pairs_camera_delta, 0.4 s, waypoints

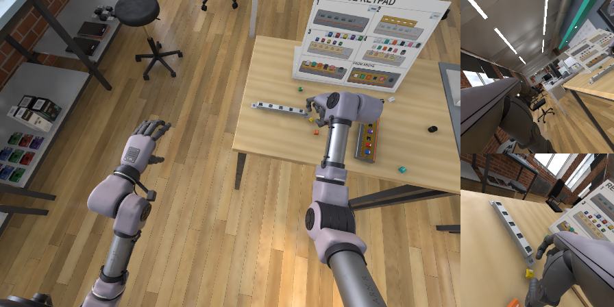R 318 -141 760, 0 36 93, -26 -90 35, 22, tips 16 21 109, 23 72 110, 5 44 74, -11 40 66, -27 38 59. L -212 -34 630, 22 -27 94, -20 93 32, 96, tips 15 12 123, 26 -105 124, 5 -106 125, -16 -106 122, -40 -102 103. Base. Camera 683, 0 -36 -93

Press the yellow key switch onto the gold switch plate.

R: position x=+0 y=+6 z=+15 grip=-9 thumb thumb_x=+0 thumb_y=+5 thumb_z=+0 index index_x=+0 index_y=-9 index_z=+0 middle middle_x=+0 middle_y=+0 middle_z=+0 ring ring_x=+0 ring_y=+0 ring_z=+0 little little_x=+0 little_y=+0 little_z=+0 | L: index index_x=+0 index_y=+0 index_z=+0 middle middle_x=+0 middle_y=+0 middle_z=+0 | base forward=+0 left=+0 turn_left=+0.0
